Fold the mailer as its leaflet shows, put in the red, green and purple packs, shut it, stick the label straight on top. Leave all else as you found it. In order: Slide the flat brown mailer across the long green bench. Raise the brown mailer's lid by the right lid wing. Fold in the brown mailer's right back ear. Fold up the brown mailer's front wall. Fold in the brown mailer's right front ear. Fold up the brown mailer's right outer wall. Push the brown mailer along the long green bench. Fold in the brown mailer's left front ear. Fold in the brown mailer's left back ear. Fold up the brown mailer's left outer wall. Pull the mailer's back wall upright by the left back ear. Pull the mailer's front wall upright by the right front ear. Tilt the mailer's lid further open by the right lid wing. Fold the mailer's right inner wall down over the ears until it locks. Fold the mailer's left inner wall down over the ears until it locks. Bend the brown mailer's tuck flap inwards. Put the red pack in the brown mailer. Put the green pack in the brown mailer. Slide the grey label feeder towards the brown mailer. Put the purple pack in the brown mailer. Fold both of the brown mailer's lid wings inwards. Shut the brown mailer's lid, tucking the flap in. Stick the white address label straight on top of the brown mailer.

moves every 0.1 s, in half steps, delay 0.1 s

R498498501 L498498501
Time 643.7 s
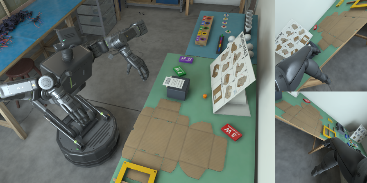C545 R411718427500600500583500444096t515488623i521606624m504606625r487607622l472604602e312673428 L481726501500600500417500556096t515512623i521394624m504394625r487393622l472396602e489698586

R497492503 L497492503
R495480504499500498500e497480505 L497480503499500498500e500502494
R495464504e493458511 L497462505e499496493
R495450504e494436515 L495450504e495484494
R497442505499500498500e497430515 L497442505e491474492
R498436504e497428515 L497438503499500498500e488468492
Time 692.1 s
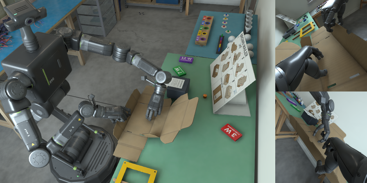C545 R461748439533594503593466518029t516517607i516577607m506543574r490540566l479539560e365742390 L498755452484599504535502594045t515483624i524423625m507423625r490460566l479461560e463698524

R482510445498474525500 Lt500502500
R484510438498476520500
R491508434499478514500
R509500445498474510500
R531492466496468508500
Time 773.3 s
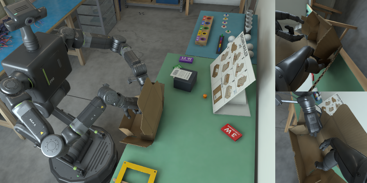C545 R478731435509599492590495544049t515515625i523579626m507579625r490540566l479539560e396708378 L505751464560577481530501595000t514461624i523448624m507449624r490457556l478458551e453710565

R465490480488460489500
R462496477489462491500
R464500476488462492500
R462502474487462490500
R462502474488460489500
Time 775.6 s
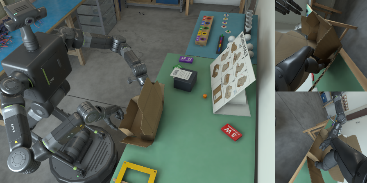C545 R458730421540591487530501595049t515515625i523579626m507579625r490540566l479539560e373702361 L505751464560577481530500595000t514461624i523448624m506449624r490457556l478458551e453710565

R508518501499500493500t500509500i500491500m499491500
R513532502498500488500t500502500i500499500m500499500
R517538501498500488500t501511498i500495499m500495499r500501498l500500499
R523544499497502490500t500503500i500495500m500496500r500501500l500501500
R527548495t500503500i500495500l500501500
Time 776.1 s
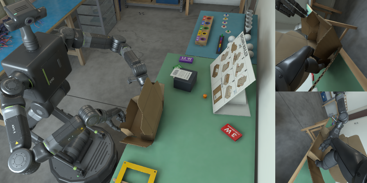C545 R461736421546588486530500595035t515523624i523573625m506573625r490540565l479539559e371705361 L505751464560577481530500595000t514460624i523448624m506449624r490457556l478458551e453710565

R526546494t499502501i500496500m500496500r500500501l500500501
R522538495t500508499i500496499m500496499r500500499l500500499
R515522496t500501500i500498500m500498500r500499500l500499500
R506510498t500505499i500497500m500497500 Lt506473488m500505499
Rt500497500i500501500m500501500
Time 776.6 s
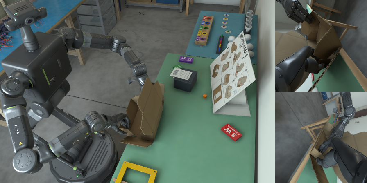C545 R466744420547587485531500595024t515528624i523567625m506567625r490540565l478539559e373709364 L505751464560577481530500595000t514460624i523448624m506449624r490457556l478458551e453710565

Rm500501500
hold
Rt500503500i500496500m500496500
Ri500496500
Rm500496500
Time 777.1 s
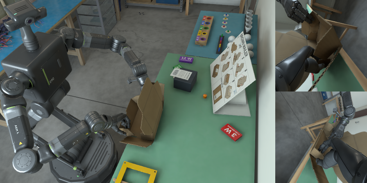C545 R465744420547587485531500595022t515528624i523565625m506565625r490540566l478539560e373709364 L505751464560577481530500595000t514460624i523448624m506449625r490457556l478458551e453710565

Rt500503500i500496500m500496500
Rm500496500
Rt500503500i500496500m500496500
Ri500496500m500496500
Rt500503500i500496500m500496500
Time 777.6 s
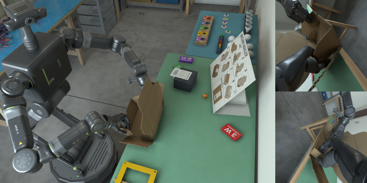C545 R465744420547587485531500595012t515532624i523560625m506559625r490540566l478539560e373709364 L505751464560577481530501595000t514460624i523448624m506449625r490457556l478458551e453710565

Rt500503500i500496500m500495500
Ri500496500m500495500
Rt500503500i500496500m500495500
Rt500503500i500495500m500496500 Lt507473487
Rt500504500
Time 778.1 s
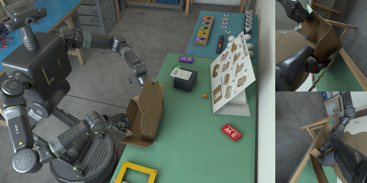C545 R465744420547587485531500595003t515535624i524554625m506553625r490540566l478539560e373709364 L505751464560577481530501595000t514460624i523448624m506449625r490457556l478458551e453710565

Rt500504499i499498499m500499499
Rt501510496i498496497m500497497r500500498l501501498
Rt501515494i498493496m499494496r500500497
Rt501513495l501501497
Ri499492497r500500497
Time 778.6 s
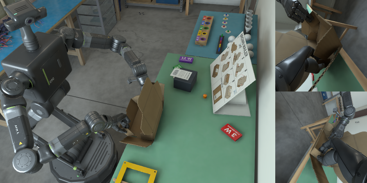C545 R465744420547587485531500595000t516538623i523553625m506551624r490540564l479540558e373709364 L506751464560577481530501595000t515460624i523447624m506448625r490457556l478458551e453710565

Rr500500497l500500498
Rr500500497l500500498
Rr500500497l500500498
R502500499
R509500498502498506500m500495498r500501497l500501498
R516500497503498513500
R525500495505500522500
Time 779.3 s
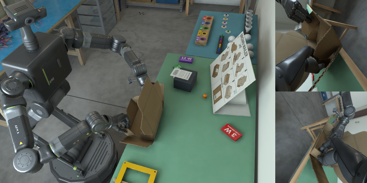C545 R466744420546588486530500595000t516538623i524553625m505551624r491540558l479540553e373709364 L505751464560577481530500595000t515460624i523447624m506448625r490457556l478458551e453710565

R529504494508500528500r499501499l500501498
R533506493509500529500
R533510493509500529500
R530512493508500528500t501513496m500494497r500501499
R526514494507500523500
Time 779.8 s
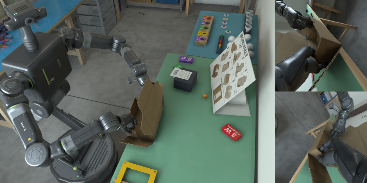C545 R472746419526596492530500595000t515538623i524552624m506551625r490541557l478542551e384707369 L505751464560577481530501595000t515460624i523447624m506448625r490457556l478458551e453710565

R519516494506500516500 Li498512495m500504499
R513516497503500510500
hold
hold
R500508497
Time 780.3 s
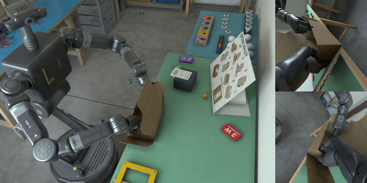C545 R475747419515599496530500595000t515538624i524551624m506551625r490542556l478542551e391707373 L506751464560577481530501595000t515460624i525447625m506448625r490457556l478458551e453710565

hold
Rt502513495i498495499m499492496r500501500
hold
hold
hold
hold
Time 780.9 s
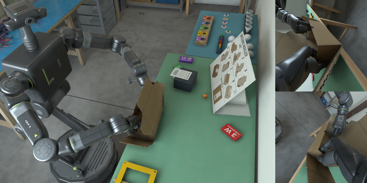C545 R475748419515599496530500595000t515538624i523551625m506551626r490543556l478542551e392707373 L506751464560577481530501595000t515460624i525447625m506448625r490457556l478458551e453710565

L496520501502500496500
L494522502498500488500
L494524502496500480500
L494524502493500477500
L493524501493500477500
L494524502496500480500i496513494
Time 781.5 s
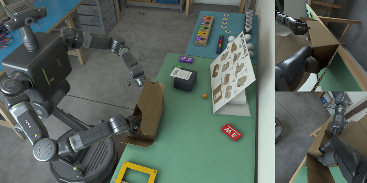C545 R475747419515599496530500595000t515538624i523551625m506551626r490543556l478542551e392707373 L505751464570568478530501596000t515460624i525447625m506448625r490457556l478458551e451713568

L494524502497500484500
L496522501500500487500
L496522501
L496520501502500499500
hold
